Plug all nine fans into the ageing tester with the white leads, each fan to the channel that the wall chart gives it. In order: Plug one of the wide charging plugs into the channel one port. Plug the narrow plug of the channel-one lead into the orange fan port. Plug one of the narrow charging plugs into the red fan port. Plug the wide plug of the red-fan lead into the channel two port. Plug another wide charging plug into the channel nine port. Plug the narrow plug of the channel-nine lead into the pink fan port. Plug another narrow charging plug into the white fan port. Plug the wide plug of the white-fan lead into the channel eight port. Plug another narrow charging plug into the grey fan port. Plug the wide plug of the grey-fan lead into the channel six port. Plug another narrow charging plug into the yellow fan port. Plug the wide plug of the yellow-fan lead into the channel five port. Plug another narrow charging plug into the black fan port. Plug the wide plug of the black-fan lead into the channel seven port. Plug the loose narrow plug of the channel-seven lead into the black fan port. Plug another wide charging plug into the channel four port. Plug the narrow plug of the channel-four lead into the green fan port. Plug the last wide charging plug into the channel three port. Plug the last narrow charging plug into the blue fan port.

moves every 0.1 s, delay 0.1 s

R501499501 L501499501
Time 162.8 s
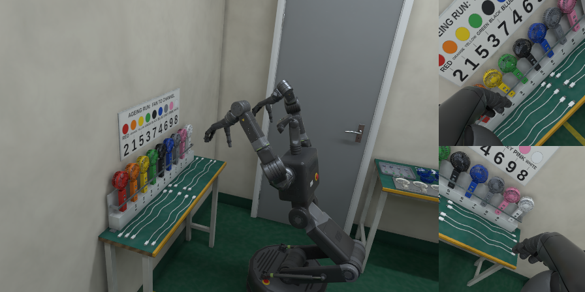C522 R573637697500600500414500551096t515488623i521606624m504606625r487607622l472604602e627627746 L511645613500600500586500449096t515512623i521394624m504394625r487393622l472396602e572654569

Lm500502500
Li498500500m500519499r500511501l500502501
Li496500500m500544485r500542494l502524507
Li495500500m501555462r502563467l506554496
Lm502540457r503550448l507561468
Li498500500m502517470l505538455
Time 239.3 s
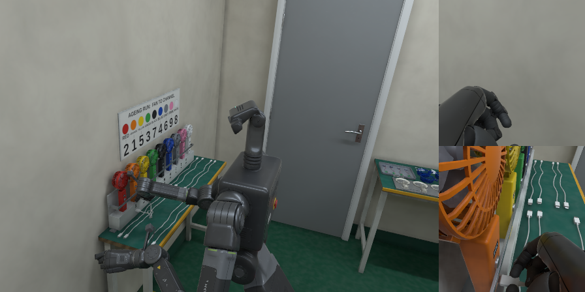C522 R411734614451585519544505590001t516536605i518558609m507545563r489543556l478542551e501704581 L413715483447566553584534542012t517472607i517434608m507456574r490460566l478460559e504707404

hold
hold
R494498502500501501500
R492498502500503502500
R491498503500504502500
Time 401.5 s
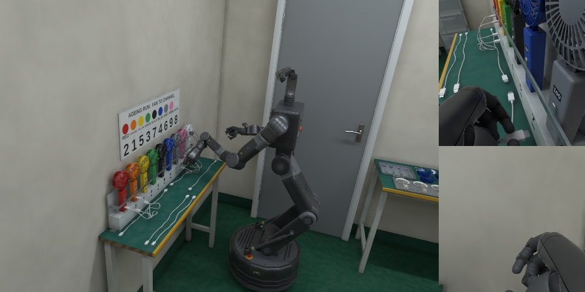C522 R531716825426567491459466584012t517528606i518566608m506543574r490540566l479539559e651706833 L459733729451586511525502597002t518466606i519443608m507455565r490457558l479459552e541705690

L486499504502499500500m500500498
L487499503r499499498
L491500502
L495499501501500500500
hold
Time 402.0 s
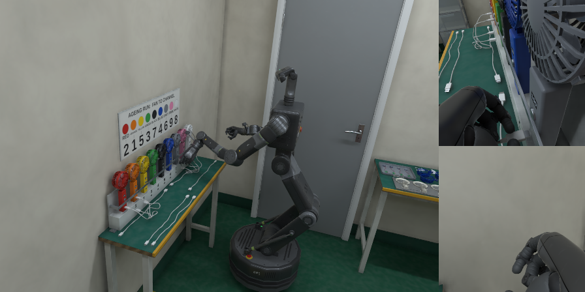C522 R531716825426567491459466585012t517528606i518566608m506543574r490540566l479539559e651706833 L453734731451586512523500597002t518466606i519443608m507455563r490457556l478458551e538702694

hold
hold
L500500499
L499500500
L498499500
L497498500
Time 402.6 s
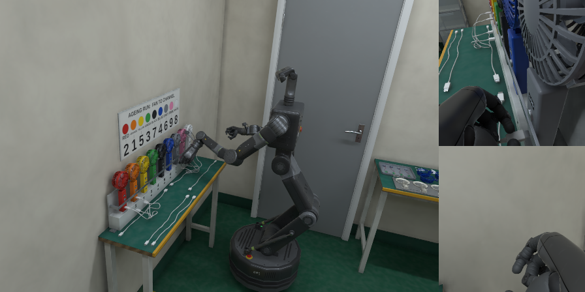C522 R531716825426567491459466584012t517528606i518566608m506543574r490540566l479539559e651706833 L453734731451586512523500597002t518466606i519443608m507455563r489457556l478458551e538701695

hold
hold
L499499500t502488494i502512493m500500499
Lt502486493i502513492
Lt502484491i503515490
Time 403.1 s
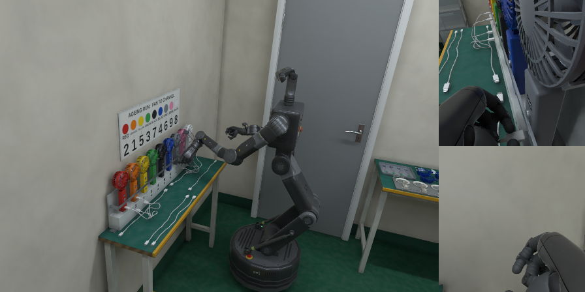C522 R531716825426567491459466584012t517528606i518566608m506543574r490540566l479539559e651706833 L452733731451586512523500597002t518466606i519443608m507455563r489457556l478458551e537701695

Lt502482489i503517488
Lt503480488i504519487
Lt503481489i504518488l500500499
L498499500501498500500t503480488i504519487
L497499500502497500500
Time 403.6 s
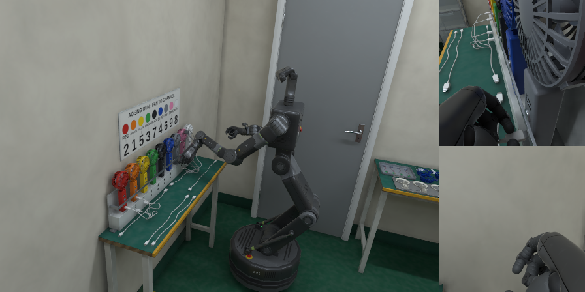C522 R531716825426567491459466584012t517528606i518566608m506543574r490540566l479539559e651706833 L452733732451586512523500597002t517466607i518443608m507455562r489457556l478458551e537701695

L495499501503496500500
L495499501504496500500
L494498501503496499500
L494498501503497499500
hold
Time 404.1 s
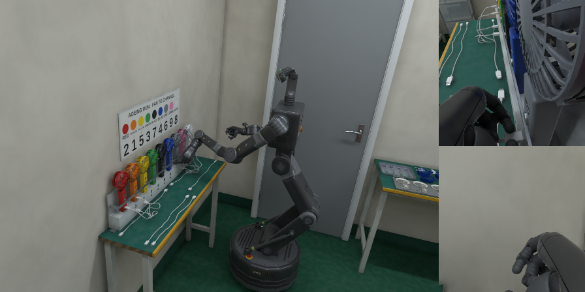C522 R531716825426567491459466584012t517528606i518566608m506543574r490540566l479539559e651706833 L451733732451586513517495598001t515465606i519443609m507455562r489457556l478458550e537700697

hold
hold
hold
L495499500501499501500
L494499501501498502500
L493499501501498502500t507480488i504520486
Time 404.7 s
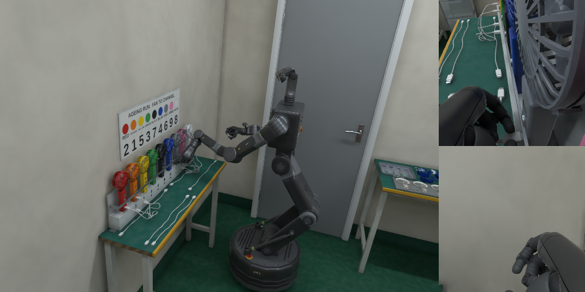C522 R531716825426567491459466584012t517528606i518566608m506543574r490540566l479539559e651706833 L451733732450586514515493599001t515465606i519443609m507455562r489457556l478458550e536699698

L492499501501498502500
L491498501502498502500
L491498501502498502500
hold
hold
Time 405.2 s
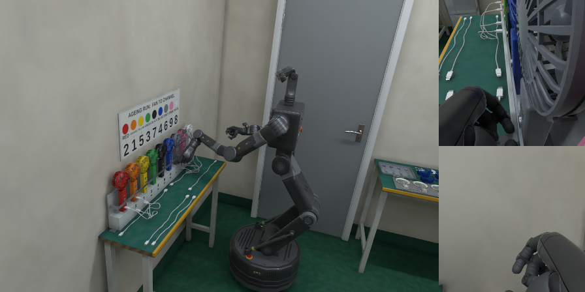C522 R531716825426566491459466584012t517528606i518566608m506543574r490540566l479539559e651706833 L450733733447584514512492599001t515465606i518442609m507455562r489457556l478458550e536698700

hold
L495500500
hold
L496500500500501500500t505484491i503515490
L498501499500504500500t502494497i501506497
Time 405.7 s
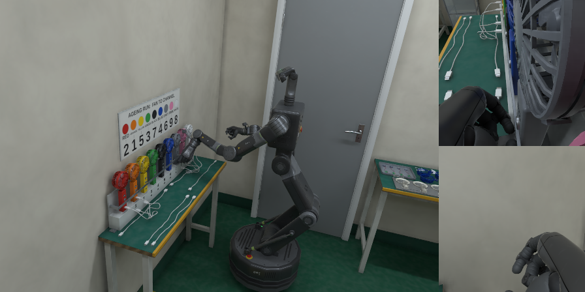C522 R531716825426567491459466584012t517528606i518566608m506543574r490540566l479539559e651706833 L449732733447584514512491599001t516465606i518443609m507455562r489457556l478458550e536698700

L500501498500507500500t500501500i500499500
L500501498500506500500t499502500
Lt499503500i499497500
L502501499499502501500i500497500
L504501499498503502500t500504500i499496500
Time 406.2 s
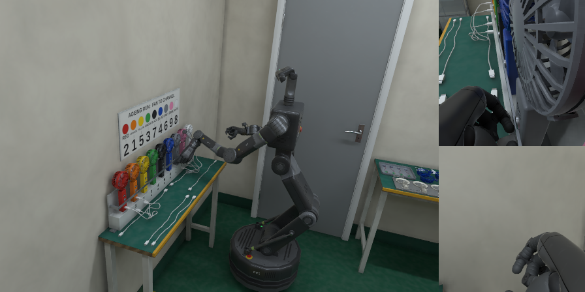C522 R531716825426567491459466585012t517528606i518566608m506543574r490540566l479539559e651706833 L449733733448584517519492598005t516468606i518441609m507455562r489457556l478458550e536700697

L506502498497505504500t501502500i500496500m500501504r500501502l500501501
L507503498496507506500t501500500m500501506r500502506l501502505
L507504498497507505500t501499500i500499499m500500506r500501504l501501504
L505502499498504504500m500500506r500502506l501501506e503505489
L502501499499502502500t501500500m500500506r500501505
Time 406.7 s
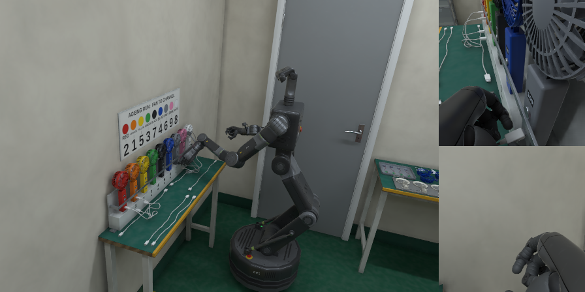C522 R531716825426567491459466584012t517528606i518566608m506543574r490540566l479539559e651706833 L452734732444581518529499596008t517469606i518437608m507456569r490458561l478460555e540704692

L501500499r501502503l501501504
Lr500500502l500500502
Ll500500501
hold
Lr500500501
L500499499500499501500t500497500i500503500
L500500500501494505500t500495500i500505500
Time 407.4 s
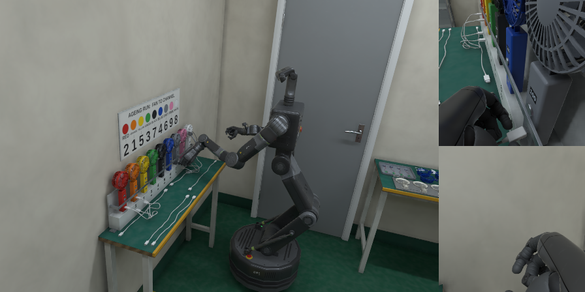C522 R531716825426567491459466584012t517528606i518566608m506543574r490540566l479539559e651706833 L452735732443580518530500595008t517469606i518437608m507456574r490460566l478461559e540704690

L501502501502490508500
L501502501502492506500i501505500
L500500500t500500498i500503498
Lt501492495i502510494m500500498r500500497l501500498
L500499499500501500500t502484490i503515489m500500497
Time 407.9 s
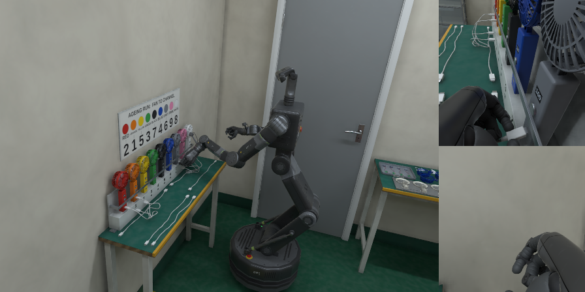C522 R531716825426567491459466585012t517528606i518566608m506543574r490540566l479539559e651706833 L452735733435575513520500598002t517466606i518442608m507456574r490460566l478461559e541705693

L499498497499506496500t502483490i503516490m500500497r500500497l501500497
L498497496498510492500t502482490i503518489m500500497r500500497
L497496498501507493500m500500497l501500498
L495498500505501495500m500500497r500500497l500500498
L494498502507497497500m500500497l500500498
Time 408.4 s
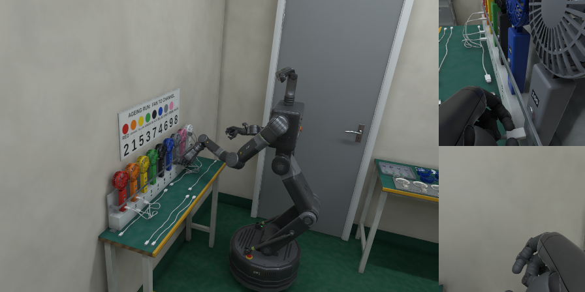C522 R531716825426567491459466584012t517528606i518566608m506543574r490540566l479539559e651706833 L452735732443580519528498596000t517464605i519442608m507456569r490460561l479461555e540705690

L494498503507496498500m500500497r500499497l500500498
L494498503505497499500
Li503519487m500500497r500499498l500499498
hold
hold
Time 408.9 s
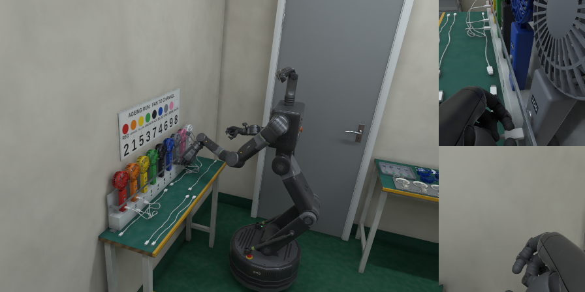C522 R531716825426567491459466584012t517528606i518566608m506543574r490540566l479539559e651706833 L451735732445580522524489597000t515464605i519442608m507456564r490459558l479460552e540704692

L494498502500498499500m500499499r500499499l500499499
L492497503500496498500
L491497504500496498500
L491496504500496498500t507484491r499499499
L492497503
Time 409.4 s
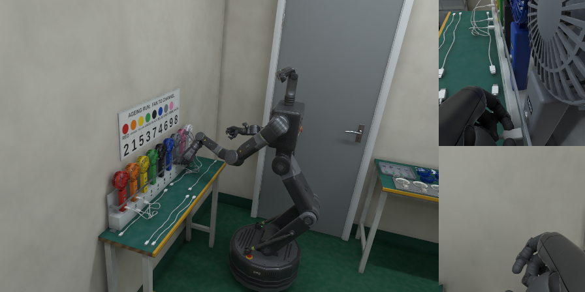C522 R531716825426566491459466584012t517528606i518566608m506543574r490540566l479539559e651706833 L450734733446582520519489598000t514463605i519442608m507455563r490458557l478459551e538702695

hold
hold
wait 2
L495498501499502501500
L498498500498504501500
L501498499498505501500
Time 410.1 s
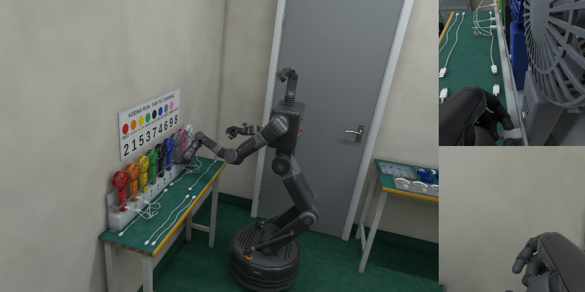C522 R531716825426566491459466584012t517528606i518566608m506543574r490540566l479539559e651706833 L450734733446582518518490598000t514463605i519442608m507455563r490458556l478459551e538701696

L502499499498505501500
hold
L499498500
hold
hold
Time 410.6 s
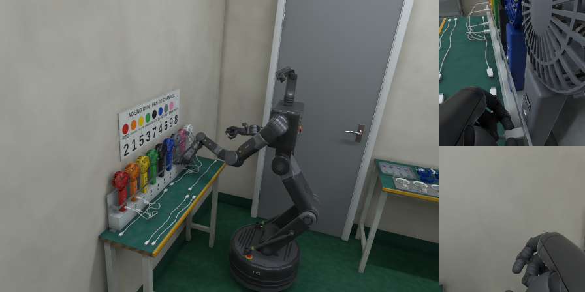C522 R531716825426567491459466584012t517528606i518566608m506543574r490540566l479539559e650706833 L451735733446582519523493597000t516464605i519442608m507455563r490458556l478459551e538703694

hold
Rt500498500i500502500 Lt503491495i502510494
Lt500499500i500501500
Lt500501500i500499500
Lt500502500i499498500
Lt500502500
L500500500t500503501i499498499
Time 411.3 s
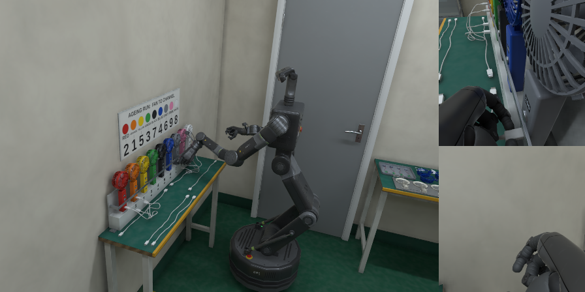C522 R531716825426567491459466584015t518526606i517568608m506543574r490540566l479539559e651706833 L451734733446582519524492597003t516465605i519440608m507455563r490458556l478459551e538702694

Lt500504500i499496499
Lt500502500
Li500497500m500500502r500501501l500501501
Lt501501500i500499500m500501506r501503503l500501504
L503498498500501501500r500501506l500501503
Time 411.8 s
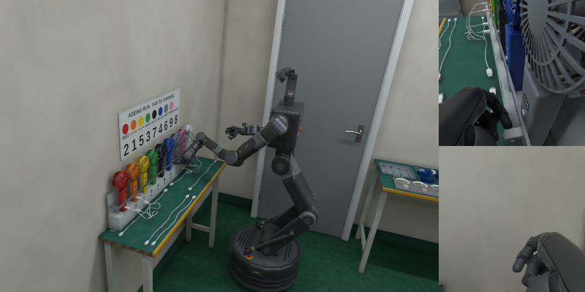C522 R531716825426567491459466585015t518526606i517568608m506543574r490540566l479539559e651706833 L450734733446582519524492597009t516469606i518436608m507455563r490458556l478459551e538702694

L509495496498503502500t501501501m500500506r500501505l501501506
R500499498500499499500 L517492493497505503500m500500506l501501504
R498500497501498498500 L524490491496506503500r500500502l501501504
R495502494501495495500 L526489489496509503500r500500502e511513470
R491504490501492492500 L526489489497513501500r500500502
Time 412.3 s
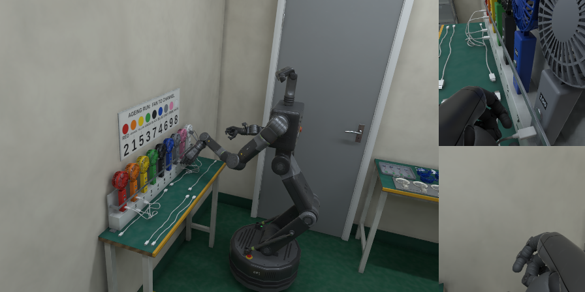C522 R530716825427568490457466584015t518526606i517568608m506543574r490540566l479539559e650706833 L456732731445581520529497596009t517470606i518435608m507456573r490460563l479461558e542707688

R488505488502489490500 L526489489498517499500r500500502
R487506487502487488500 L527489489498519497500
R486507486502486487500 L527489487498519497500
R486507486502486487500 L527488485498519498500r500500501e511499456
R486506486502487487500 L525489483498518501500
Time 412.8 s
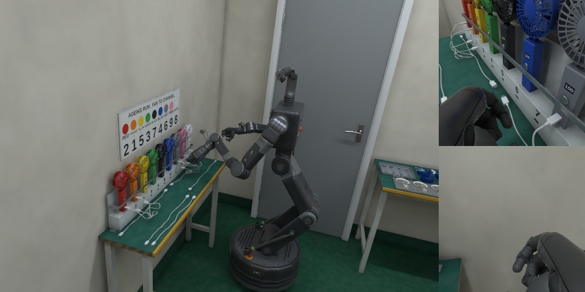C522 R525720819443580480437473573015t517526606i517568608m506543574r490540566l479539559e640701841 L470726726453583531555500583009t517470607i518435608m507456574r490460565l479461559e548711669

R486506486502487487500 L521490482498516507500
R486507485502486487500 L518492482499515511500
R486507485502486487500 L518492481499515513500
R486506486502486488500 L518491480499515514500
R486506486502487488500 L517491479499514514500
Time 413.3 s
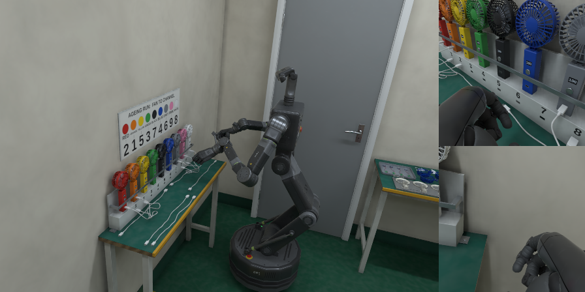C522 R519725811468591473417488555015t517526606i517568608m506543574r490540566l479539559e625697846 L481721717453578541576512564009t517470607i518435608m507456574r490460566l479461559e557708646

R487507487502487488500 L516491479499514513500e520473450
R487506487502488488500 L515491480499513513500e517469453
R489505490502490490500 L513493483499511511500e515471463
R492503492501493493500 L510495488499508507500
R497501496500496496500 L506497494499505504500
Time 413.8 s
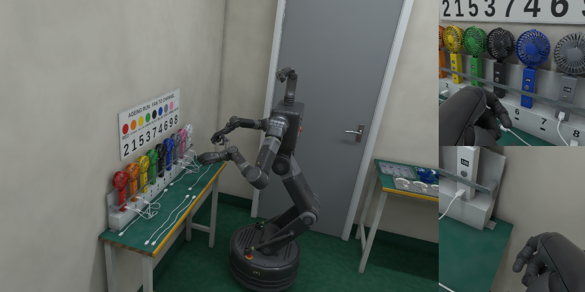C522 R513728805493596472407504536015t517526606i517568608m506543574r490540566l479539559e610694845 L489717708447568551584531545009t517470607i518435608m507456574r490460566l479461559e566695622

R499501499500498499500
hold
hold
hold
L500499500
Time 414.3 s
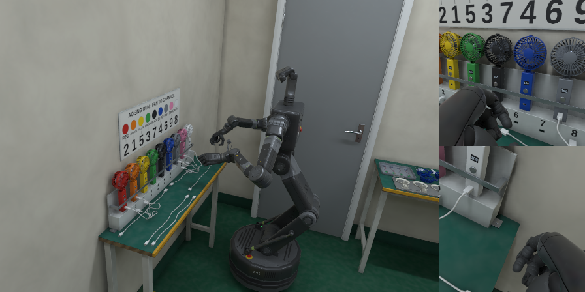C522 R512729804497596472406507532015t517526606i517568608m506543574r490540566l479539559e607694844 L490716706447567553584534541009t517470607i518435608m507456574r490460566l479461559e568692619

hold
hold
R501499501 L500498501
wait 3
B500502500
B500507500
B500514500
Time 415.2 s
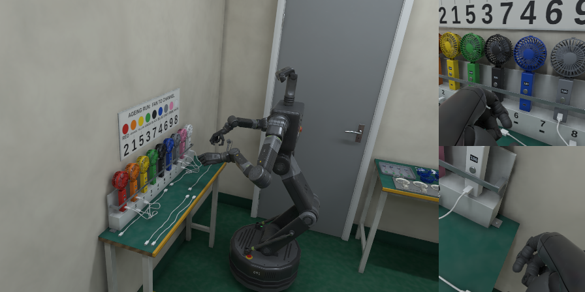C522 R513729804497596472406507532015t517526606i517568608m506543574r490540566l479539559e607694844 L490716706447567553584534541009t517470607i518435608m507456574r490460566l479461559e568692619

B500522501
B500529501
B500536501
B500542501
B500547501
